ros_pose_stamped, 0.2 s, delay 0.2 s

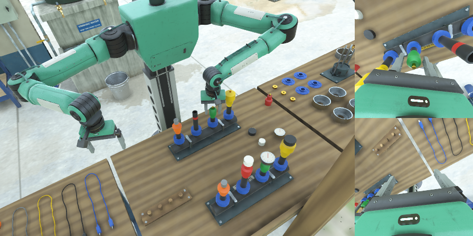R 490 -462 322, 1 1 -100, -41 -91 -1, 108. L 431 47 172, 0 0 -100, -53 -85 0, 52. Base. Camera 1093 -414 983, -64 26 -72, 48 87 -11
right_pose: {position: {x: 0.4901, y: -0.4623, z: 0.3222}, orientation: {x: -0.977, y: 0.212, z: -0.002, w: 0.004}}
right_gripper: {position: 0.1081}
left_pose: {position: {x: 0.4309, y: 0.0470, z: 0.1718}, orientation: {x: 0.961, y: -0.277, z: 0.002, w: 0.000}}
left_gripper: {position: 0.0518}
base: {forward: 0.0000, left: 0.0000, turn_left: 0.000}

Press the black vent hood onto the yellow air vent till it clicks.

right_pose: {position: {x: 0.4902, y: -0.4622, z: 0.3218}, orientation: {x: -0.977, y: 0.212, z: -0.002, w: 0.004}}
left_pose: {position: {x: 0.4311, y: 0.0464, z: 0.1940}, orientation: {x: 0.961, y: -0.277, z: 0.002, w: 0.000}}
